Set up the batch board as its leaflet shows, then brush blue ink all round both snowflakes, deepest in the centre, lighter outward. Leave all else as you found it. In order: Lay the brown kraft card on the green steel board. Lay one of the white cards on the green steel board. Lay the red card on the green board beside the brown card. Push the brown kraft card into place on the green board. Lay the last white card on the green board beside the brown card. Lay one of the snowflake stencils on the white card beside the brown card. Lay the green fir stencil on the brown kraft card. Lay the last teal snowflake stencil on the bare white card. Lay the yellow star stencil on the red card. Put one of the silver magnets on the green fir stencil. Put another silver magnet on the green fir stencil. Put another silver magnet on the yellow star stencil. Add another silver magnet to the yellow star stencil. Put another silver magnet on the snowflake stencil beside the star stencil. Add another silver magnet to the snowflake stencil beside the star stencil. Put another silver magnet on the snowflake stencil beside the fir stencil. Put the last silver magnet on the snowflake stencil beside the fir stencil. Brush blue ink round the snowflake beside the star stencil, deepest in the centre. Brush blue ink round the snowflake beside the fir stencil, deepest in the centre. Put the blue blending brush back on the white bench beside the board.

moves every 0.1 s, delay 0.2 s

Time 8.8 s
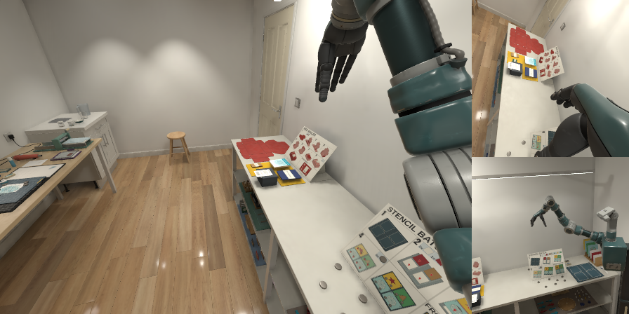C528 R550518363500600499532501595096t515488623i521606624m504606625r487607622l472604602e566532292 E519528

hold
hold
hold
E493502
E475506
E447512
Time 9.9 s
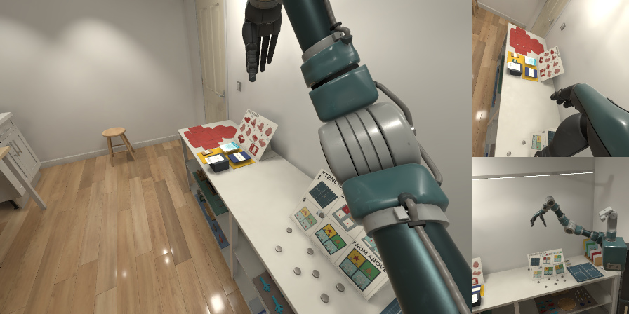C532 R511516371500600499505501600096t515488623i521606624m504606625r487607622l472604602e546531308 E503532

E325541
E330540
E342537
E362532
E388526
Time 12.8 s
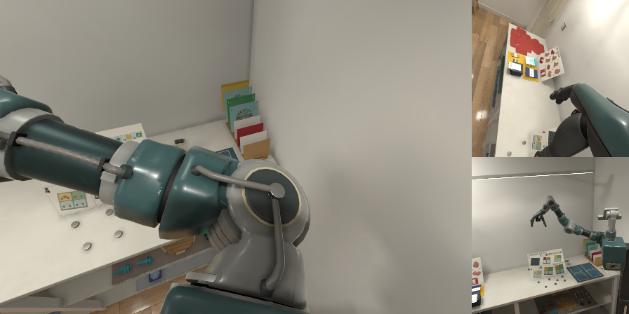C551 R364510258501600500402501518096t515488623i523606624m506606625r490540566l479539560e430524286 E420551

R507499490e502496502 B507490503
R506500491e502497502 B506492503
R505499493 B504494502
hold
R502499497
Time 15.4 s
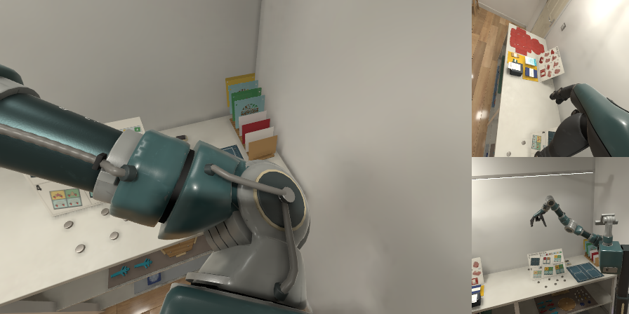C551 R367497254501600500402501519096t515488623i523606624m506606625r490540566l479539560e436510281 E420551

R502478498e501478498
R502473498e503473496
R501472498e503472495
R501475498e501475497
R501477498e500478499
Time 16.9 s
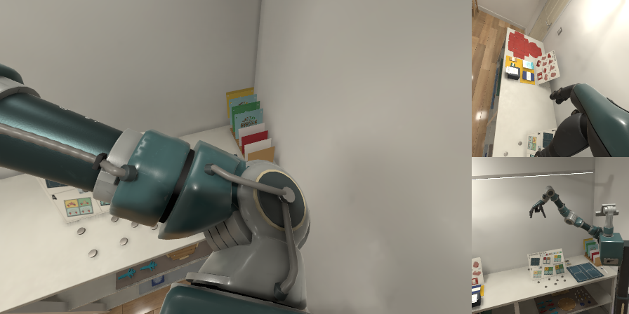C551 R367497254501600500402501520096t515488623i523606624m506606625r490540566l479539560e436510281 E420551

B522503474
B532504463
B540504454
B545504448
B547504445
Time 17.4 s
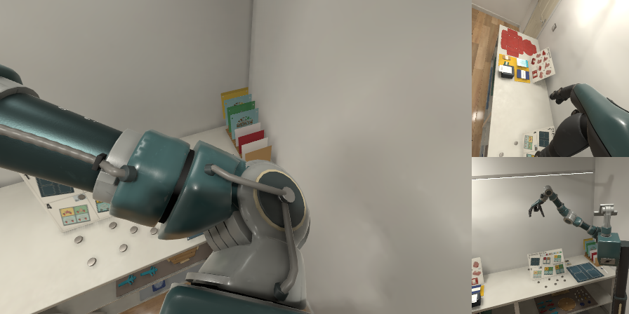C551 R366497254501600500402501520096t515488623i523606624m506606625r490540566l479539560e435510281 E420551

B548504444
B545503446
B541503452
B534503460
B526503470
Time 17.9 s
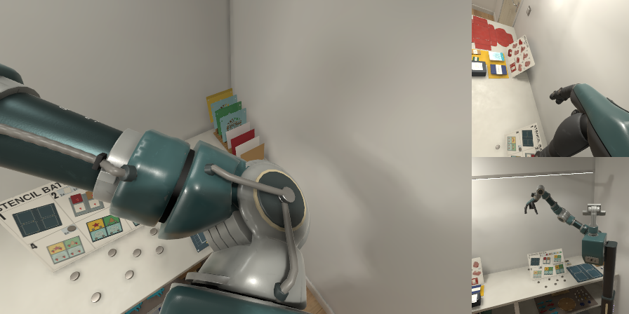C551 R367497254501600500402501520096t515488623i523606624m506606625r490540566l479539560e437510281 E420551

B515502481
hold
hold
hold
hold
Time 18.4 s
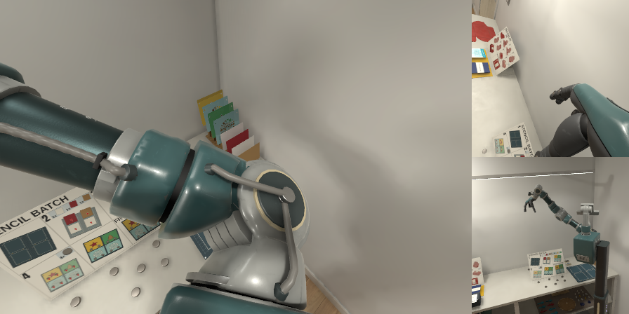C551 R367497254501600500402501520096t515488623i523606624m506606625r490540566l479539560e438510281 E420551

hold
hold
hold
hold
hold
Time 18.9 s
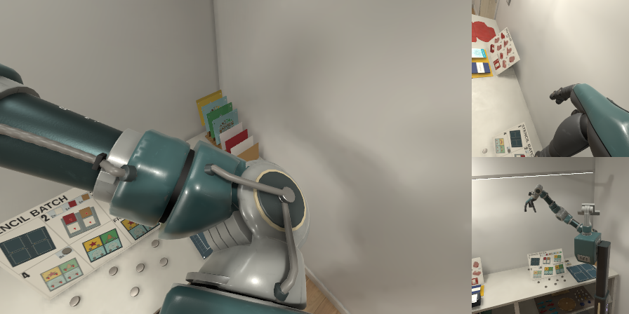C551 R366497254501600500402501520096t515488623i523606624m506606625r490540566l479539560e436510280 E420551

R502500498 E503506
E509517
E513524
E512521
hold
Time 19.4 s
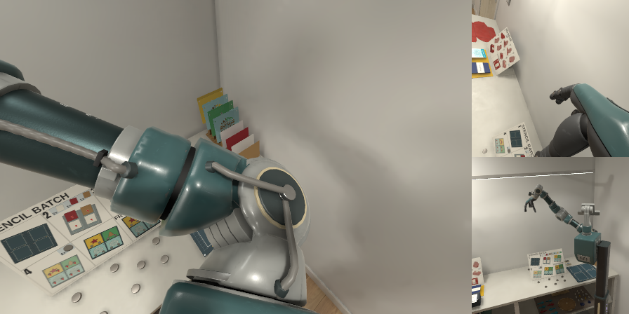C552 R367497255501600500402501520096t515488623i523606624m506606625r490540566l479539560e437509282 E421552

hold
hold
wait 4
R500501500
R498505502499498499500
R495512507497496498500
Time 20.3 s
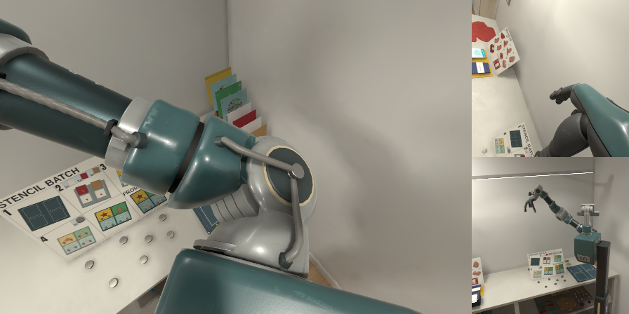C557 R368496262501600500403501525096t515488623i523606624m506606625r490540566l479539560e439508285 E423557

R492519512496494497500
R489526517494493496500
R487531521493492496500
R486537525491491496500
R486543529490490497500
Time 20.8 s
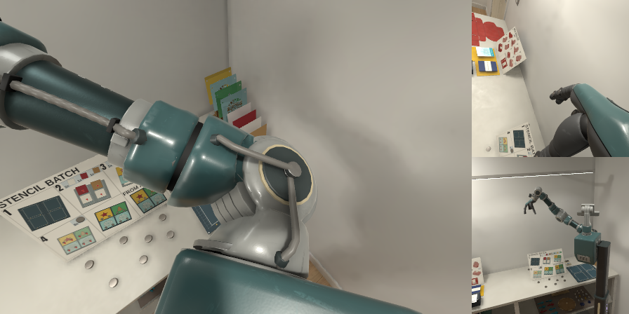C557 R364503267505600495402506517096t515488623i523606624m506606625r490540566l479539560e437514290 E423557

R487550534489489497500
R488555538488489498500
R491560543488490499500e500552529
R495563546487491501500
R500567550487493502500
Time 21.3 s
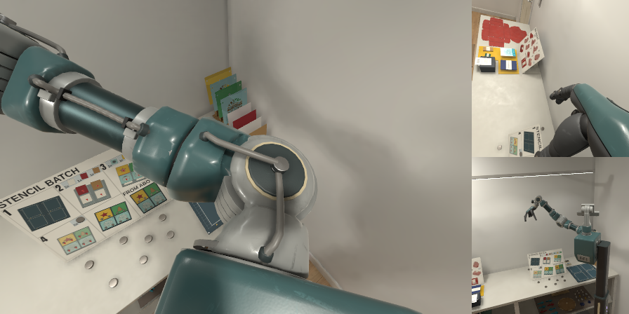C557 R357526283513597479401513498096t515488623i523606624m506606625r490540566l479539560e434532304 E423557

R505569554488494504500
R511570557490496505500
R517569559491498506500
R524568560493499507500
R530565561495501508500
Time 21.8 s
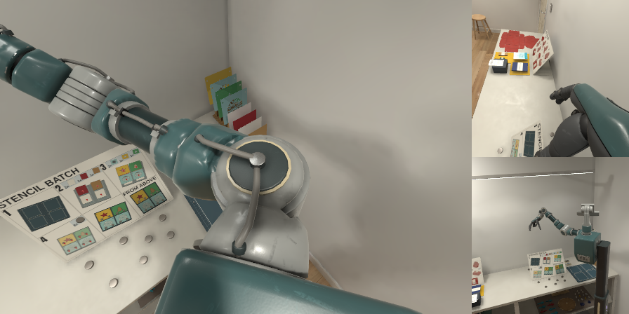C557 R358559308512591460402506483096t515488623i523606624m506606625r490540566l479539560e441561320 E423557

R536560560498502508500
R540555559500503507500
R544549557502503507500
R546542554504504507500
R547534550507504507500
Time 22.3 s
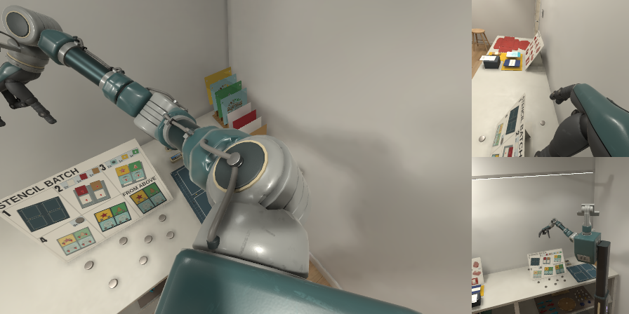C557 R372591339500588453401492485096t515488623i523606624m506606625r490540566l479539560e462585334 E423557

R546527545508503506500
R543520541509503505500
R540515536509502504500
R536510531509502503500e533500510
R532506526508501503500e529497510
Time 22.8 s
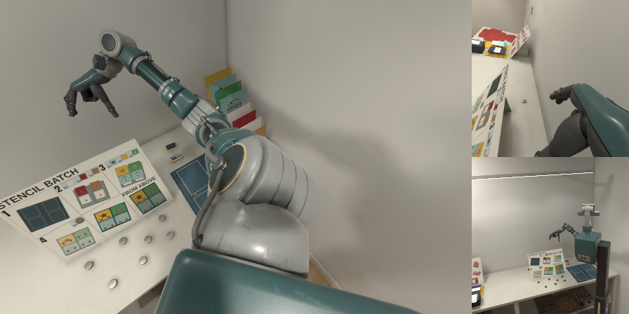C557 R394608365486592463402481490096t515488623i523606624m506606625r490540566l479539560e485595341 E423557

R527503521508500502500e524496508
R522501516507500502500e518497506
R516499511505500501500e513497504
R511499507503500501500e508497503
R506499502502500500500
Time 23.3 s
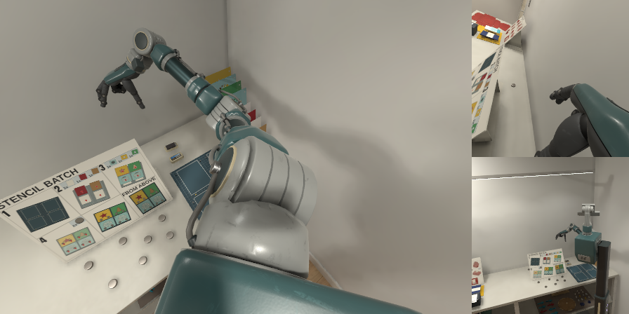C557 R408612379481595477403478489096t515488623i523606624m506606625r490540566l479539560e500595345 E423557

R503499500
hold
hold
hold
hold
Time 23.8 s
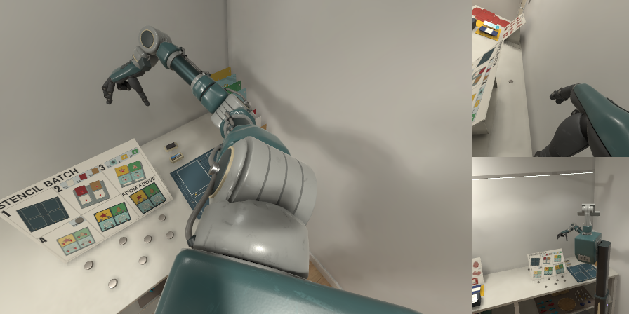C557 R411612381481596480403478488096t515488623i523606624m506606625r490540566l479539560e502595345 E423557

R502499498
R502498496
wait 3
R515503500501503501500t500503501i500494501m500497500
R529508502502508501500t500508501i500489501m500492500
R546513504503512501500t500512501i501486501m500488500
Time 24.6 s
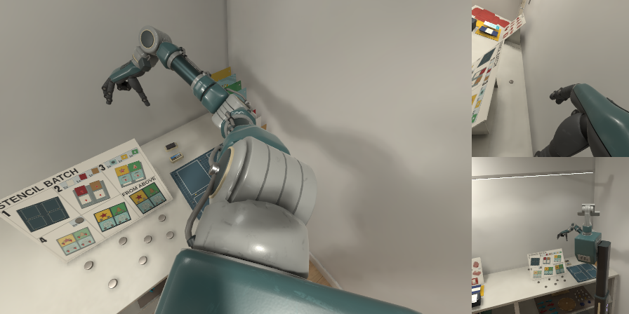C557 R411611381481596480403478488096t515488623i523606624m506606625r490540566l479539560e503595345 E423557

R554515505503515501500t500512500i501488500m500488500
R560517506503516502500t500511500i500489500m500488500
R561518507503517502500t500512500i500489500m500488500
R562519507503517501500t500514500i500488500m500488500
R562520507504517501500t500512500i500488500m500488500
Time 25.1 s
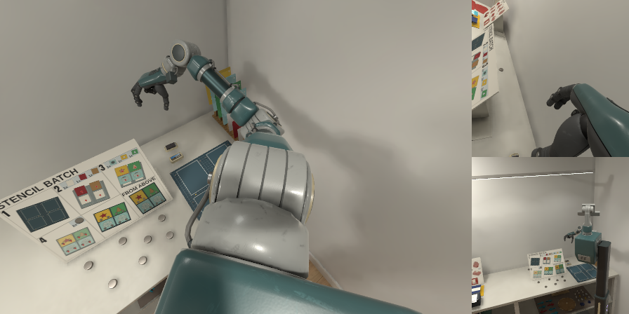C557 R433618384475596489403476508071t515503624i524587626m506591625r490540566l479539560e525604338 E423557

R563520508504518501500t500511500i500488500m500488500
R563520508503518501500t500509500i500488500m500488500
R563519507503517501500t500509500i500494500m501489500
R562520507504517501500t500509500i500496500m501495500
R561520508504517501500t500503500m500496500
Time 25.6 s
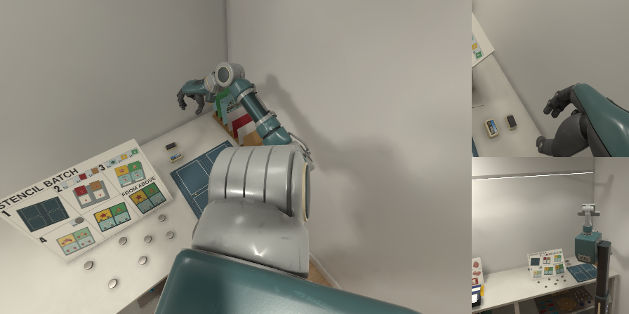C557 R464627389471596503411472535035t515521624i524568626m506572625r490540566l479539560e544615318 E423557

R561520508503518501500t500504500
R561520508503518501500t500505499i499496499m500496499r500500499l500500499e508509465
R561520508504518501500t500502500i500499500m500499500
R561520508504517501500
R559522508504517501500i500502500
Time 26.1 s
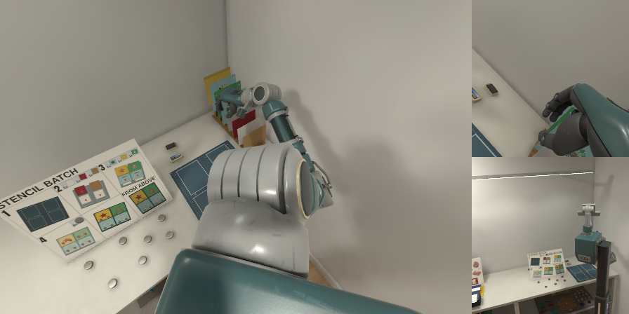C557 R496637394472594518426467559020t515529624i524564626m506564625r490540566l479539560e553620298 E423557

R548529507503514501500i500501500r500500501
R535536504502511501500
R518536502501506500500
R506530500
R499517500
